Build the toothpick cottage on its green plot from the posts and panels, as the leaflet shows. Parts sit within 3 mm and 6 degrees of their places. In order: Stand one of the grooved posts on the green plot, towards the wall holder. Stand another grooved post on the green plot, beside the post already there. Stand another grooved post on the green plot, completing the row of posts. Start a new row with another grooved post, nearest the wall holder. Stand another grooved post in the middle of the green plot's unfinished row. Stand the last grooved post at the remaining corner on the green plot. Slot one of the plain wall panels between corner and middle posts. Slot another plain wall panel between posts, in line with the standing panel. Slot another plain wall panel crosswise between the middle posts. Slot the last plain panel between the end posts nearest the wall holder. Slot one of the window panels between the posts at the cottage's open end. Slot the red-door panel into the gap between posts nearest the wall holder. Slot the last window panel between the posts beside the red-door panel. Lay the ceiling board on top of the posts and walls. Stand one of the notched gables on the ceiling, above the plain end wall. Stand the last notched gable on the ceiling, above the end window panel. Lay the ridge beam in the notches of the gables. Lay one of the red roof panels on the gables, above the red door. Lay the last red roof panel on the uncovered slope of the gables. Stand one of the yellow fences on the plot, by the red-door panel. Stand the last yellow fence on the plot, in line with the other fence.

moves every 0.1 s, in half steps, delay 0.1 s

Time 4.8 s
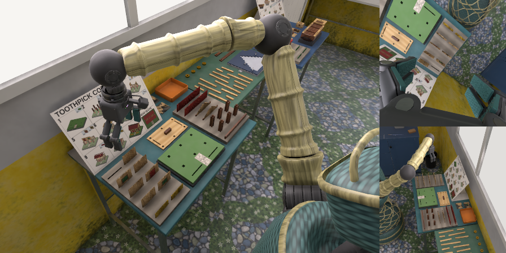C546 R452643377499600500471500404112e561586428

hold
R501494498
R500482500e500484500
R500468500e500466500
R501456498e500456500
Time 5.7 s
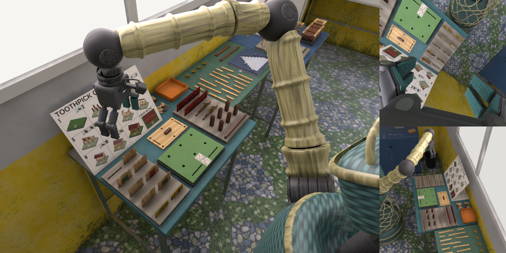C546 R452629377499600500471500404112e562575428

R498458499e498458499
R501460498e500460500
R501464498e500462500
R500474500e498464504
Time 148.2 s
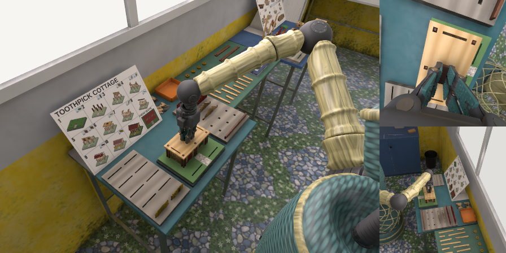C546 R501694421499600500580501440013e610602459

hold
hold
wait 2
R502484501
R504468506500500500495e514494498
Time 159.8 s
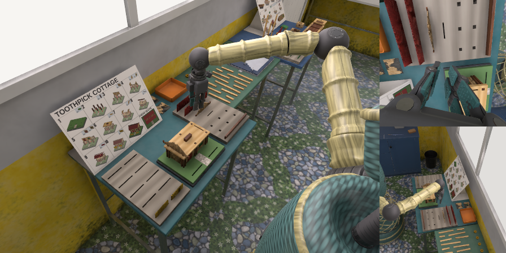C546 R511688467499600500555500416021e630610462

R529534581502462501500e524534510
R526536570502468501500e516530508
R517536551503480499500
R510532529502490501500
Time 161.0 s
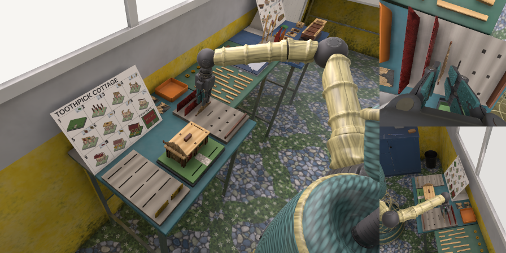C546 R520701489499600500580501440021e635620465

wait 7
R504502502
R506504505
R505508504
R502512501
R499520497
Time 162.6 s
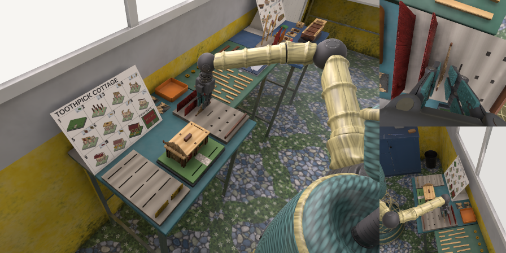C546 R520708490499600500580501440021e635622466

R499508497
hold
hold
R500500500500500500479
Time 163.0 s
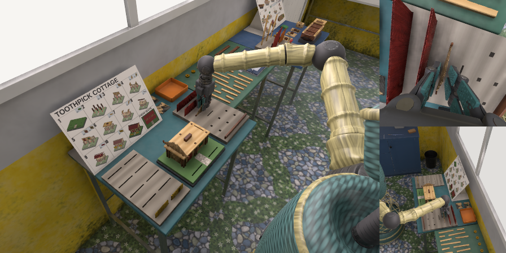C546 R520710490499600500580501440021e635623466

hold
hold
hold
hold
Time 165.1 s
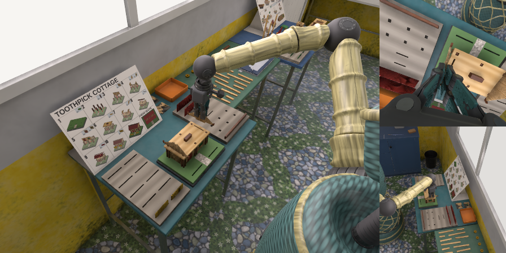C546 R514683442499600501447501415003e631598457

R497514483
R500510496499502502500
R500506500
R500504500
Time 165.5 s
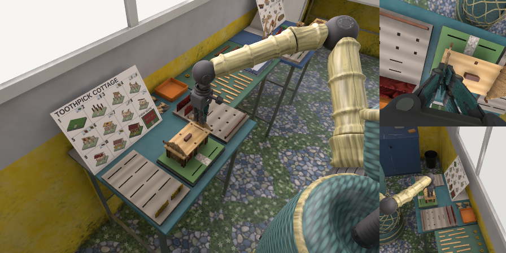C546 R514685438499600500441500420003e629597457

hold
hold
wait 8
R497502496
R494504495
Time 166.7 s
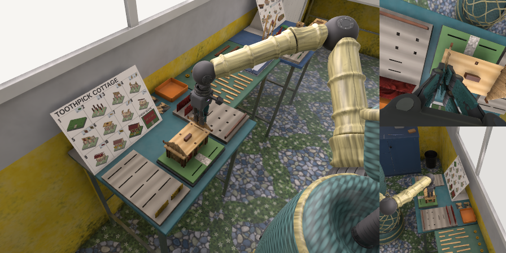C546 R514686438499600500441500419003e629597457

R495504496
R497506496
R499508497
R500510500
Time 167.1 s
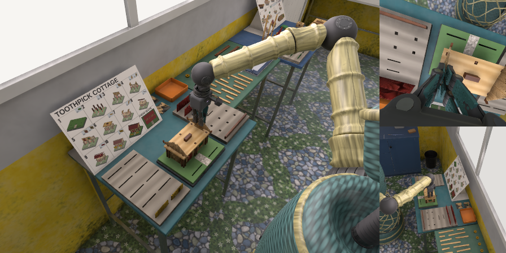C546 R513687438499600500441500419003e628597457

R500510500
R501508498
R501508498
R498508499
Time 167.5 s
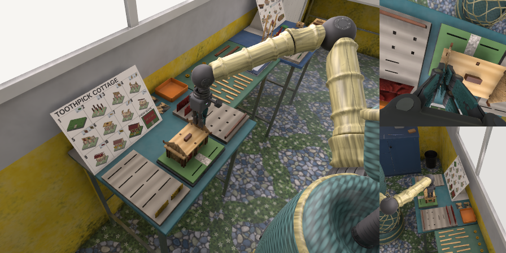C546 R513689438499600500441500419003e627597457

hold
hold
R501502498
hold
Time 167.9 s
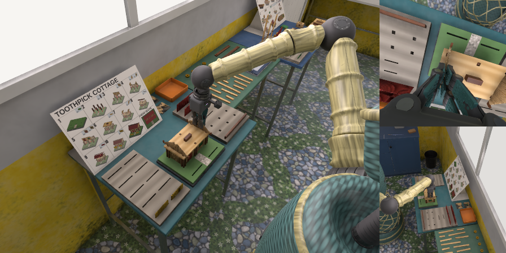C546 R513690438499600500441500419003e627597457

hold
R500502500500500500511
hold
hold
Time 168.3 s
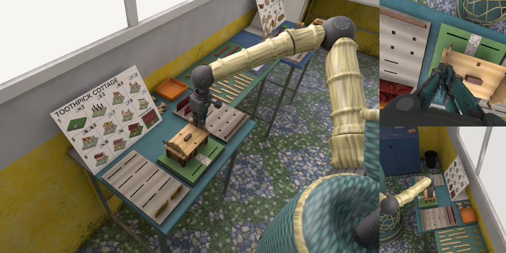C546 R513690438499600500441500419009e627597457

hold
hold
hold
R500476500e505496498
R505454503500498500508e516492495
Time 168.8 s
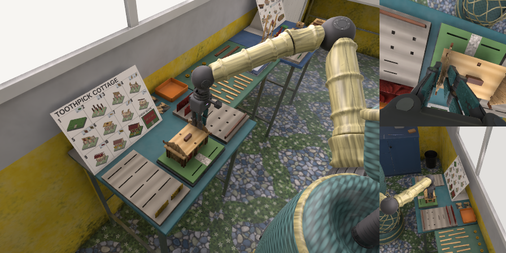C546 R513690438499600500441500419017e627598457

R523448511500486500500e538498496
R544454524500472500500e561510499
R563472535500456500500e576528504
R571490541501440498500e583544507
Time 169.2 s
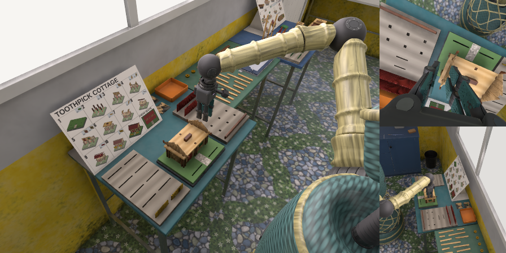C546 R520679442498600500454500411025e636598456

R573506542501430498500e579554507
R570514539501428498500
R568518538501426498500
R566522537501426498500
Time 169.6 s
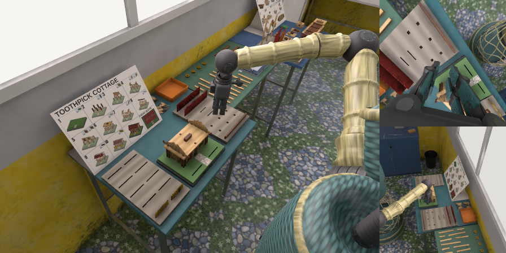C546 R536681451499600500505501400025e654609458

R566530537501428498500e571560497
R566536537501430498500e567566495
R568544538501434498500
R565554536501442498500
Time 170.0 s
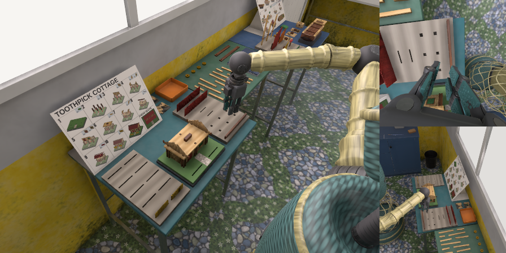C546 R551688460499600500556501417025e670622457

R558564531501454498500
R548568526501466498500
R531560515500482500500
R513546506500494500500
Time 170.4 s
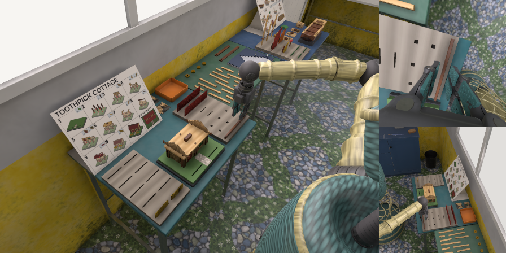C546 R563702466499600500579501439025e682634454

R504530502
R500514500
R500504500502500501500
R499502497
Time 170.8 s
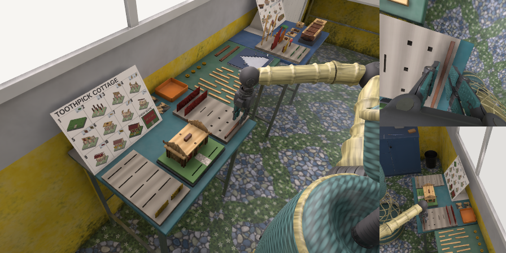C546 R564708467499600500580501440025e683637454

hold
R498500499
hold
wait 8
R504502502
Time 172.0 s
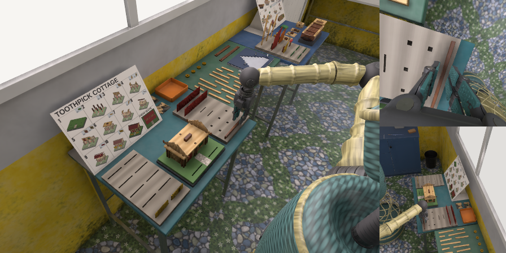C546 R564708467499600501580501440025e684637454

R507504504
R507508504
R502510501
R498518499
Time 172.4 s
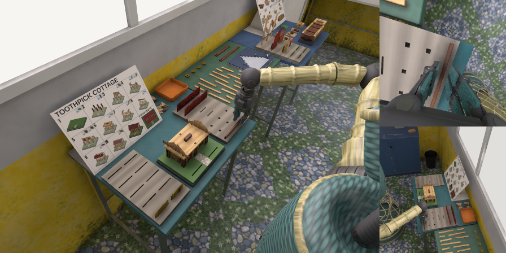C546 R565710468499600501580501440025e685638453

R498522499
R500518500
R501510498
R501504498
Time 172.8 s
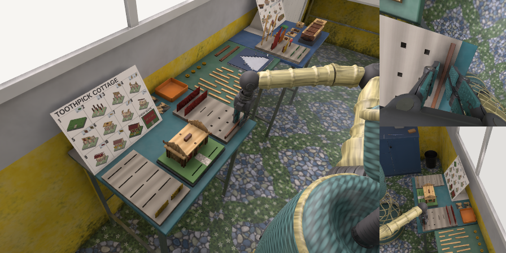C546 R565714468499600501580501440025e684639454

hold
hold
R498500499500500500475
hold
hold
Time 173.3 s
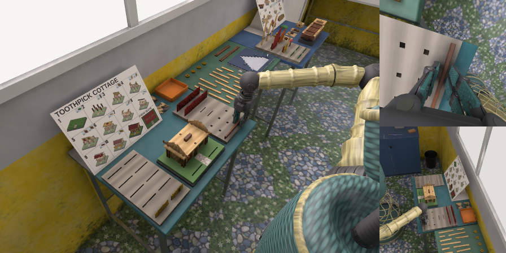C546 R565714468499600501580501440025e684639454

hold
hold
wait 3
R497474496
R490446493
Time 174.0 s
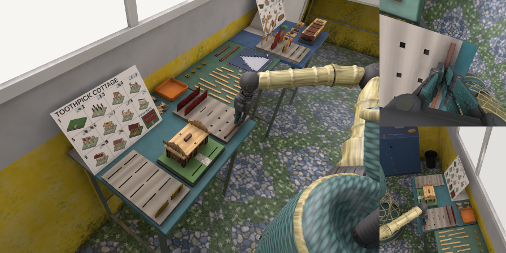C546 R565714468499600501580501440007e684639454

R474422481e479472506
R455410469e461454512
R436416458e443438517
R423426449e427428518
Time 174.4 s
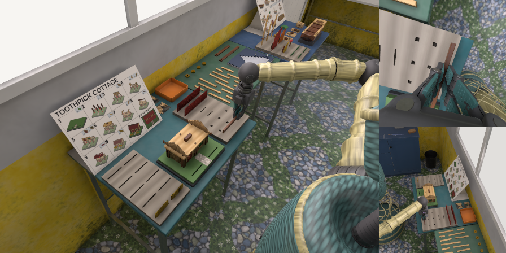C546 R560699464499600501580502440007e680633455

R416438443e414428516
R413446442e407430512
R409456440e404432509
R406464438e399438506
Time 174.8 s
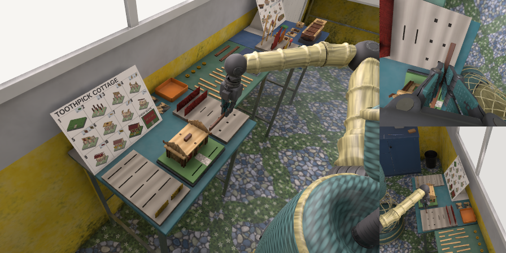C546 R542684452499600501580501440007e662616458

R405470435e394442502
R405476435e394448497
R408484437e395460495
R416496443e403468493
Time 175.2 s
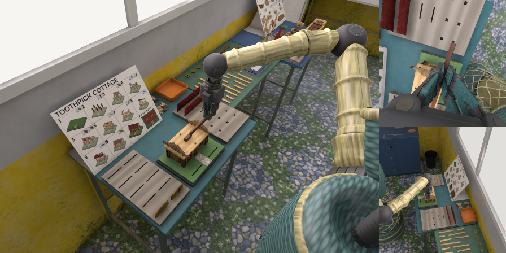C546 R521677438500600501580501440007e638603459

R436506458e425482494
R460514473
R481516489
R495512497
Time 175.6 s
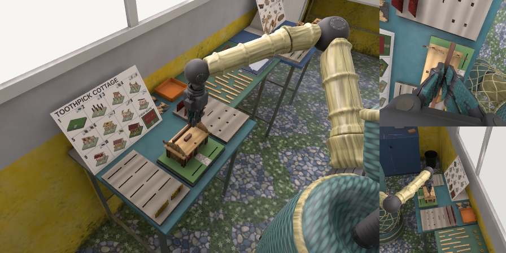C546 R507678428500600501580501440007e621598457

R500506500
R500504500
hold
hold
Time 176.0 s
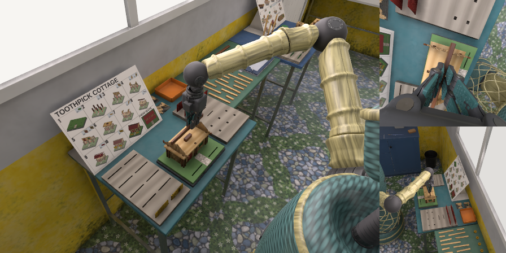C546 R506680428499600500580501440007e621598458

hold
R501504498
R501508498
R500510500
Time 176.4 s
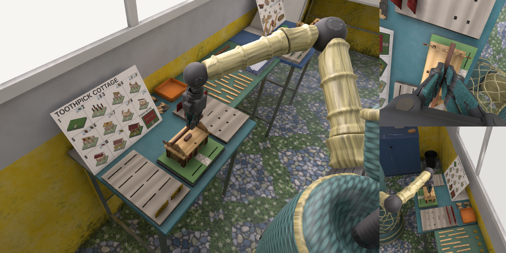C546 R506681428499600500580501440007e621598458

R500512500
R500510500
R498508499
R499510497
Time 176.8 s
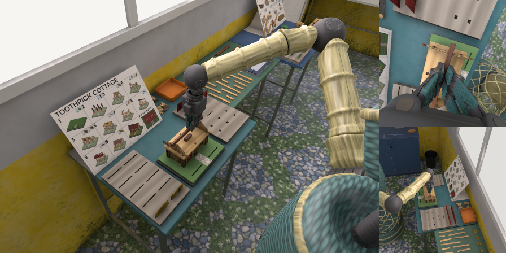C546 R506683428499600500580501440007e620599458

R501510498
hold
R500504500
hold
hold
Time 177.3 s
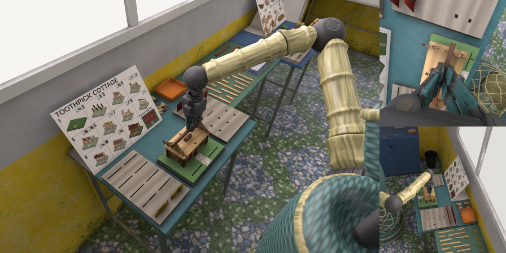C546 R506684428499600500580501440007e620599458

R500504500500500500514
hold
hold
hold
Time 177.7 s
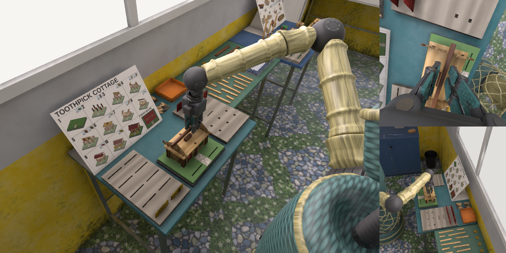C546 R506685428499600500580501440021e620600458

hold
hold
R500480500
R500462504
R503462530e513502500
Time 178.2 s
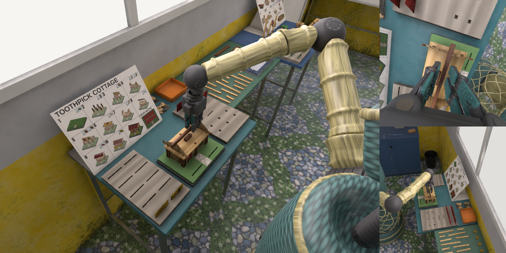C546 R506682428499600500580501440021e620599458

R504474560
R505492589
R506504605
R509516609501500498500e518530513
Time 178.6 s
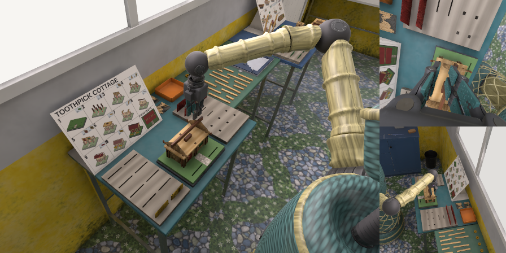C546 R507678441499600500580501440021e625600459

R508522611e515534514
R506530610e509532513
R507532608e505530512
R509538605e499528511
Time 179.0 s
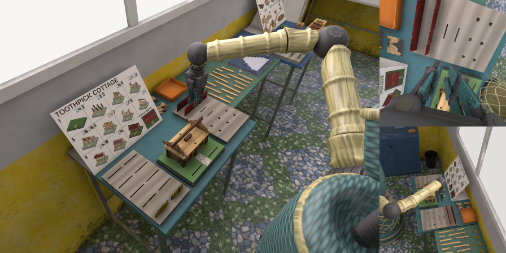C546 R509683468499600500580500440021e628607462

R508542602e497532512
R505546594
R504548582
R502544555
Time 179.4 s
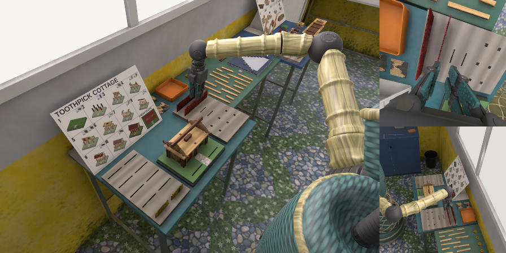C546 R511693490500600500580500440021e627614464

R502538528
R499526511
R499514502
R498506499
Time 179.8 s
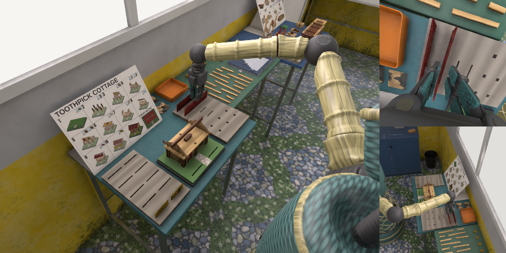C546 R511700496500600500580500440021e625617465

R500502500
hold
R499500497
hold
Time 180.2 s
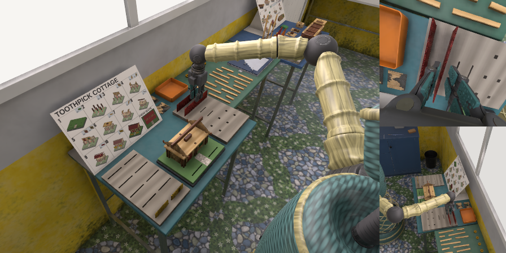C546 R511701497499600501580501440021e625618465

hold
R500508500
R500520500
R500530500e500516504
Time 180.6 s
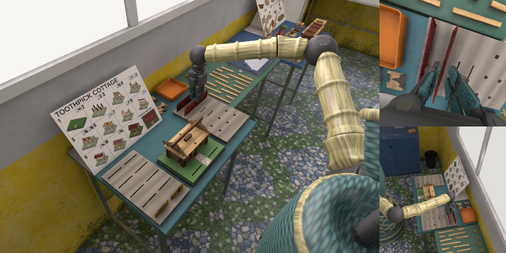C546 R511702496499600501580501440021e625618465

R501532498e500518504
R501524498
R499514497
hold
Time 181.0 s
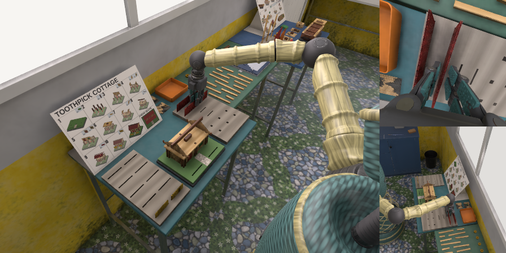C546 R511708496500600501580501440021e624621466

hold
R500498500500500500479
hold
hold
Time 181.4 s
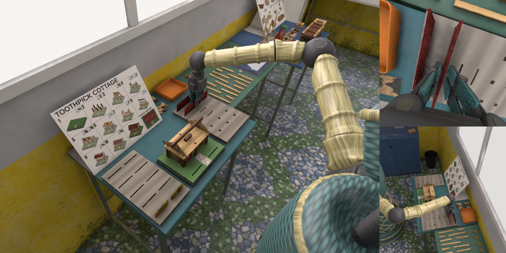C546 R511709496500600501580501440009e624621466

hold
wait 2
R498486499
R499470497
R500452496
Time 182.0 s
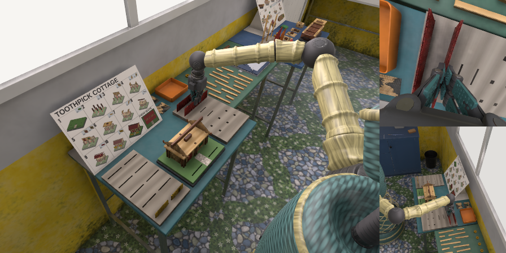C546 R511708496500600501580501440003e624620466

R500438487e510478494
R497424465497500496500e504470491
R495420442495500493500e496464489
R491424422492498489500e486462487
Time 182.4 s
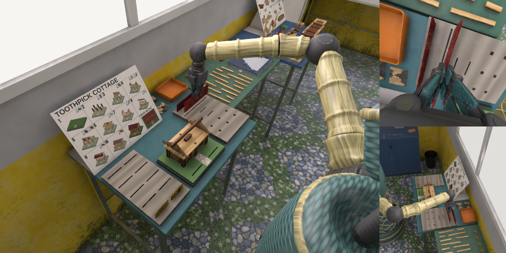C546 R511695493500600500580500440003e626615465

R492432412489500486500e478462487
R493442405486500482500e469464487
R490448402486500480500e460466487
R492454398484500479500e455470487
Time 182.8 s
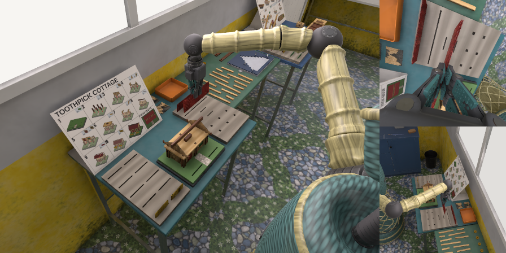C546 R510680475509599493580488441003e622607462

R490460397484500479500e453472486
R491466395483500476500e449476486
R492470394483500476500e447478485
R490478393482500478500e447482485
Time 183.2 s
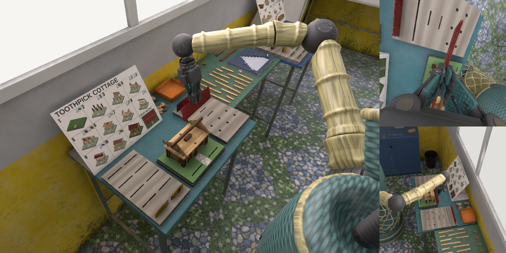C546 R508672455523596484577472443003e613600459

R491486391484500479500e447486485
R492502394485500481500e448492488
R491516400487500485500e453500492
R494536426492500489500
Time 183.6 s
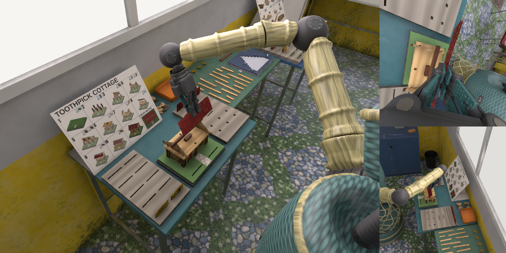C546 R506668429539588472571452448003e602597455

R497554452494500495500
R498556477496502498500
R499544493
R501528498
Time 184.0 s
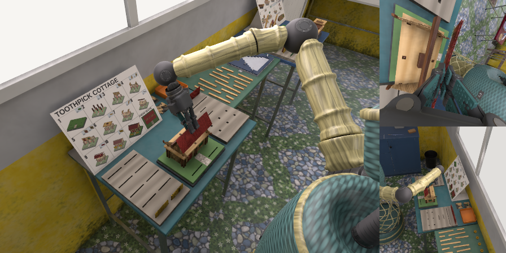C546 R505678417544584468568446450003e595599455

R500516500
hold
R498504499
hold
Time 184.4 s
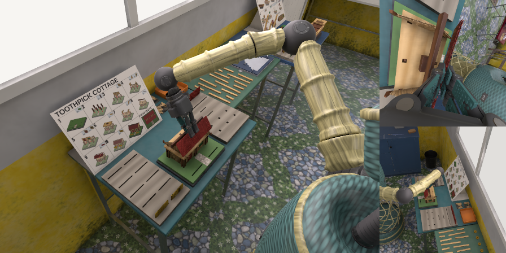C546 R505682417543584468568446450003e594601456

hold
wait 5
R503500499
R505504498
R506506496
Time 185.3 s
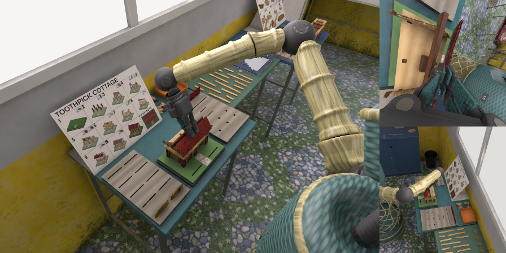C546 R506683417543584468568446450003e594601456

R504506495e505510504
R504506497
R504506497
hold
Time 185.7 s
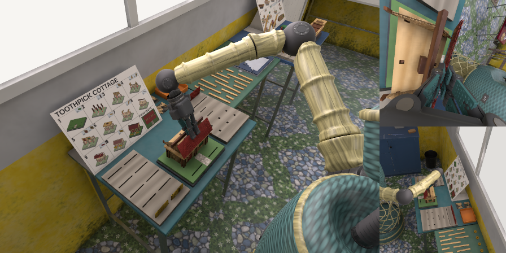C546 R507684417543584468568446450003e595603457

hold
hold
R500500500500500500510
R500500500500500500509
hold
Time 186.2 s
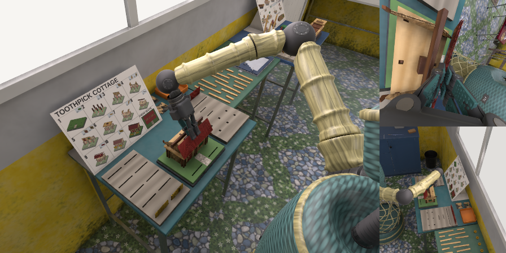C546 R507684416543584468568446450006e595603457

hold
R497498501
R496494503
R495490502
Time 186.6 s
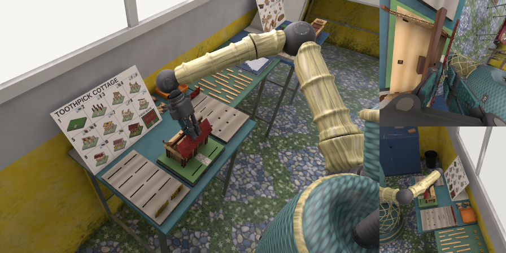C546 R507684417543584468568446450015e595603457

R494486504
R491484505
R491486505
R494488504
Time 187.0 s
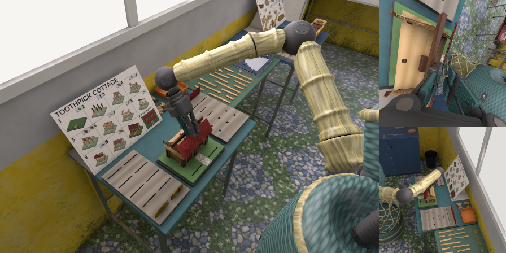C546 R505682418543584468568446450015e595601456

R496488503
R495488502
R495490502
R494490504
